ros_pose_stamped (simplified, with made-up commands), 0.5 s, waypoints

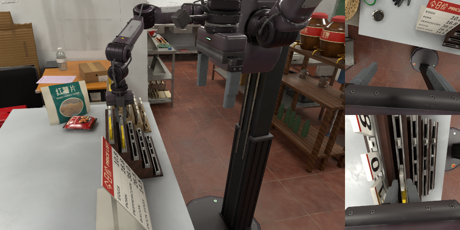R 527 -93 217, 0 0 -100, -99 11 0, 19. L 406 454 546, 0 0 -100, 0 -100 0, 110. Base. Camera 664 895 743, -31 -83 -46, -94 34 3
right_pose: {position: {x: 0.5265, y: -0.0932, z: 0.2172}, orientation: {x: -0.667, y: 0.745, z: -0.001, w: 0.001}}
right_gripper: {position: 0.0189}
left_pose: {position: {x: 0.4057, y: 0.4540, z: 0.5463}, orientation: {x: 1.000, y: 0.000, z: -0.001, w: 0.001}}
left_gripper: {position: 0.1100}
base: {forward: 0.0000, left: 0.0000, turn_left: 0.000}

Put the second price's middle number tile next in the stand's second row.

right_pose: {position: {x: 0.5002, y: -0.1747, z: 0.2436}, orientation: {x: -0.666, y: 0.746, z: -0.001, w: 0.001}}
left_pose: {position: {x: 0.4053, y: 0.4533, z: 0.5466}, orientation: {x: 1.000, y: 0.000, z: -0.001, w: 0.000}}
base: {forward: 0.0001, left: 0.0001, turn_left: 0.000}
